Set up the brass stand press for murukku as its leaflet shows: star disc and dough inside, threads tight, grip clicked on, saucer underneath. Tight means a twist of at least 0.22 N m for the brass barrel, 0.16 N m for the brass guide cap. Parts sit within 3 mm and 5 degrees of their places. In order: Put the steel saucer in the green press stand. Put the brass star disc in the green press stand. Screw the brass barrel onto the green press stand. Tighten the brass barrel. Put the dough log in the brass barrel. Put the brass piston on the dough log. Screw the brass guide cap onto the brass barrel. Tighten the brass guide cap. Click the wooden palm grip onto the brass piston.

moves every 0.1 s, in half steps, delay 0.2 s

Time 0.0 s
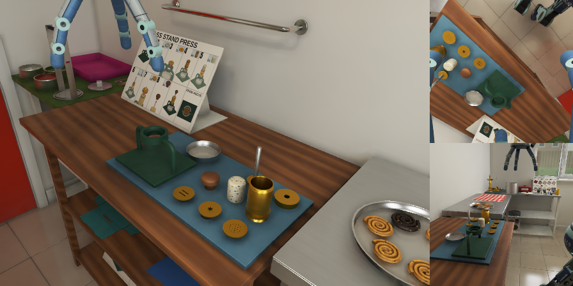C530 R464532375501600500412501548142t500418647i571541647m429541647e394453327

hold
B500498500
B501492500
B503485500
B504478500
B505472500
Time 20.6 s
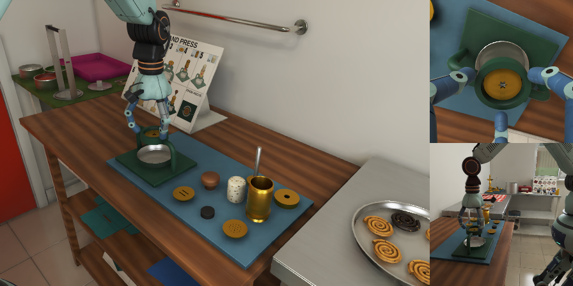C530 R466594436500600500439500579071t500457647i537522647m462522647e443481371

R563476452500492500500t500498499
R575488443500490500500
R580498439500488500500
R580502439500488500500
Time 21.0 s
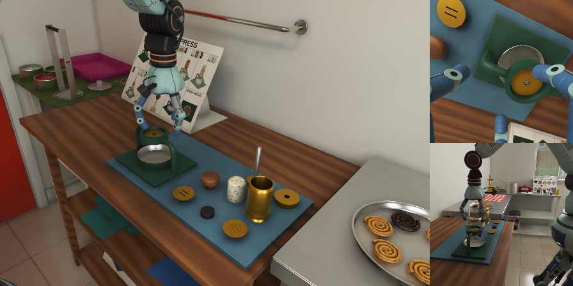C530 R477588428500600500435500576083t500450647i543525647m457525647e445476366

R581502438500490500500
R579502438499490497500
R580502439499490497500
R580502439500490500500
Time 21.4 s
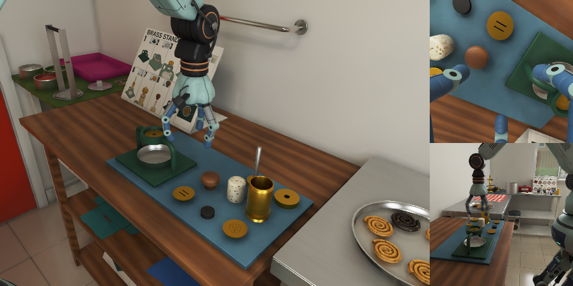C530 R495588415499600500429499570083t500450646i543525647m457525647e452475360

R580504439500488500500
R580504439498488499500
R578506440498490499500
R575508443501490498500
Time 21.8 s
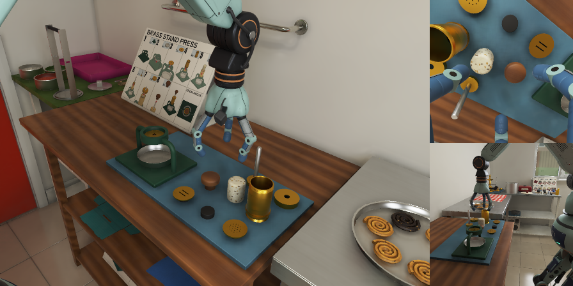C530 R513589402499600501423499564083t500450646i543525647m457525647e460476355

R569512446501490498500
R550518461498494499500
R528520478498496499500
R513514491
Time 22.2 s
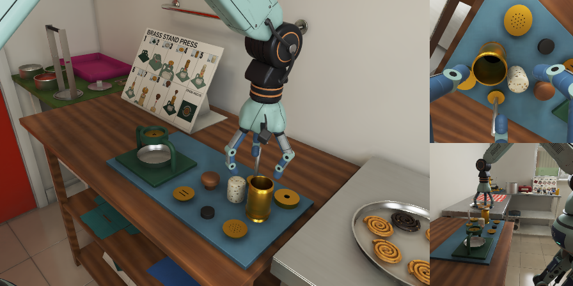C530 R528591390499600501418499558083t500450646i543525647m457525647e469479351

hold
hold
hold
R500512500t500505500i496498499m504498500
R500526500
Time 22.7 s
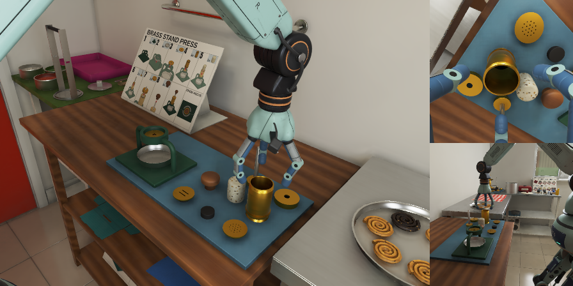C530 R531593388500600500418500557083t500450646i543525647m457525647e471481350

R500536500t500505500i496498500m504498500
R500540500t500505500i496497500m504498500
R498538499t500505500i496497500m504497500
R498532499t500505500i496497500m504497500
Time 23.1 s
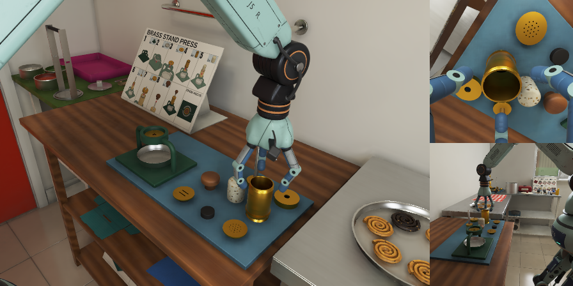C530 R531598388500600500418500557075t500455646i540523646m460523647e473483352

R500520500t500505500i496498500m504497500
R500514500t500505500i496498500m505498500
Rt500504500i496498500m505498500
Rt500505500i496498500m505498500
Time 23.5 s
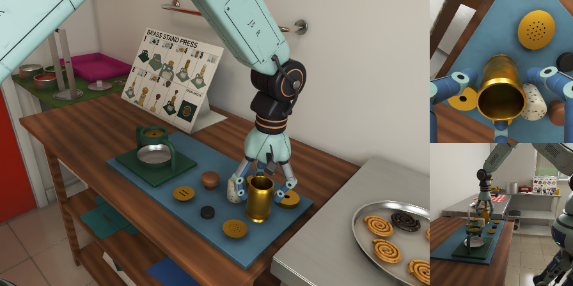C530 R531605388500600500418500557064t500461646i535520646m465520647e475486353

Rt500504500i496498500m505497500
Rt500504500i496498500m504497500
Rt500505500i496498500m504497500
Rt500499500i496498500m500499500
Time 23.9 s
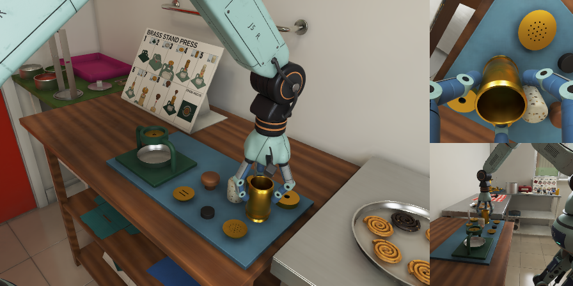C530 R531606388500600500418500557053t500466646i531518646m470518647e476487353

Rt500499500i496498500
Rt500505499i495497499m506496498
R500496500t500511497i490494496m513493495
R500478500t500514496i485491494m518490494
R499456502m517490494
